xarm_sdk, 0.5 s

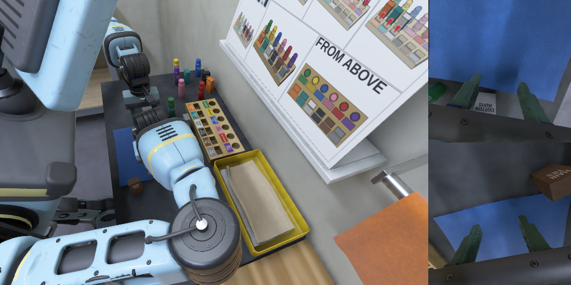R 371 7 849, 1 15 -99, -100 0 -1, 60. L 365 207 848, -1 -14 -99, -100 -1 1, 60. Base. Camera 348 -407 1440, 29 58 -77, 93 -35 9
right.set_servo_cartesian([370.6, 6.6, 848.7, -179.6, 8.4, -90.1])
right.set_gripper_position(462)
left.set_servo_cartesian([364.9, 207.3, 847.8, 179.2, -8.1, -89.5])
left.set_gripper_position(462)
base.move(0.0, 0.0, 0.0)

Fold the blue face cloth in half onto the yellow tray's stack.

right.set_servo_cartesian([370.3, 6.5, 842.8, -179.6, 8.4, -90.1])
left.set_servo_cartesian([364.9, 207.3, 842.6, 179.3, -8.1, -89.5])
base.move(0.0, 0.2, 0.0)
